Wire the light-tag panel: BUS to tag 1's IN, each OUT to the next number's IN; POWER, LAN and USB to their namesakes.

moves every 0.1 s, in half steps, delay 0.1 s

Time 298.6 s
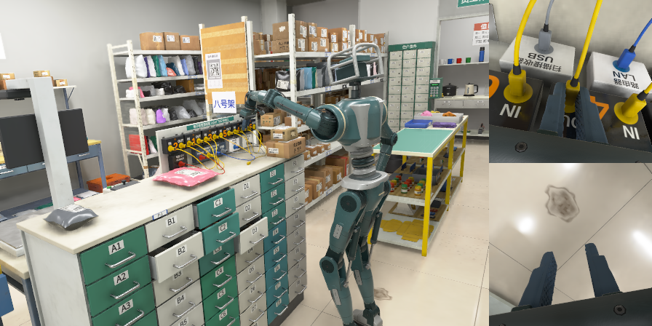C514 R691735789500600500405500468034e716610800 L493582800470593522440500420013e533534716

hold
L499500503
L502500499
L498500501500500500500
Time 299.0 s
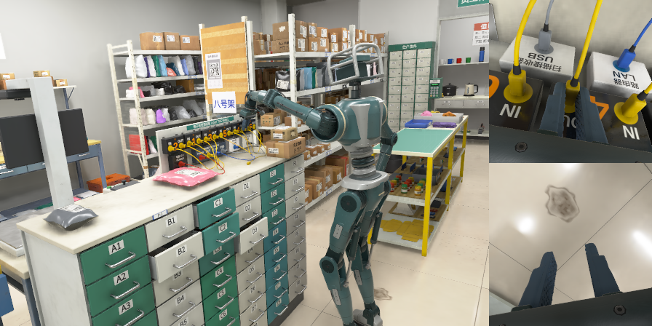C514 R691735789500600500405500468034e716610800 L493582800470593523440500420013e533534716

L495500504500500500513
L497500503
L500502500
hold
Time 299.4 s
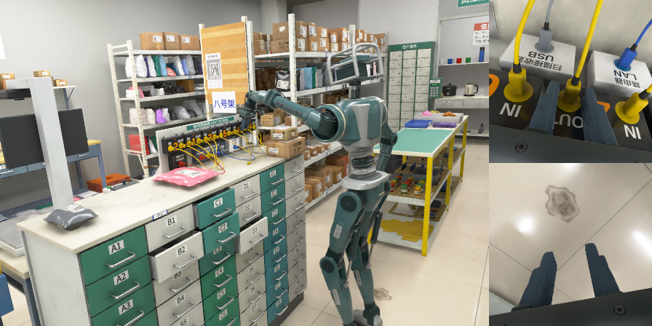C514 R691735790500600500405500468034e716610800 L493582800470593523440500420026e533534716

hold
hold
hold
L506484494e503484497
L514470485500498500500e504472486
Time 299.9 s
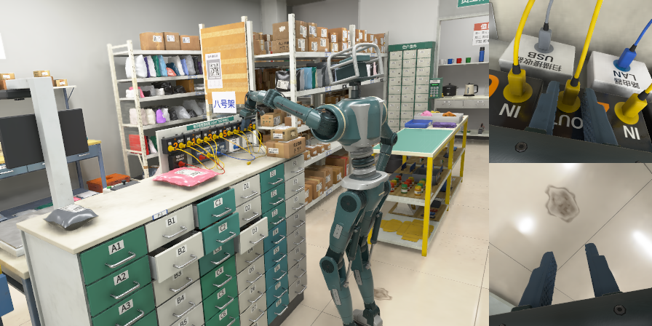C514 R691735789500600500405500468034e716610800 L493582800470592523440500420026e533534716

L519462467500494500500e497464465
L518466444499486498500e491458446
L510488415499466498500e486458431
L504514394498446501503e478476425
